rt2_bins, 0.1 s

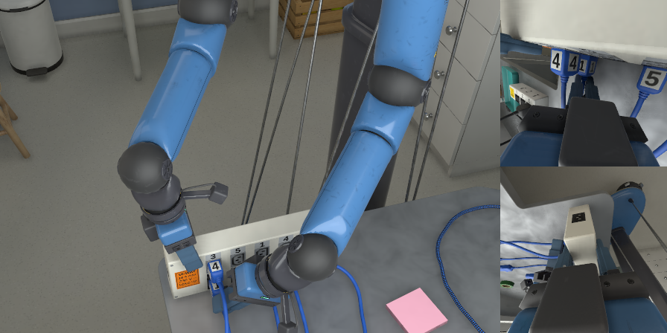R 420 141 100, -22 7 -97, -28 -96 0, 45. L 405 222 27, 46 -44 -77, -77 22 -60, 9. Base. Camera 687 729 938, -39 -59 -70, -83 55 0

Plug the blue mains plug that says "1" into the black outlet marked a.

0 129 129 129 131 128 126 161 127 125 128 128 128 128 255 128 128 128
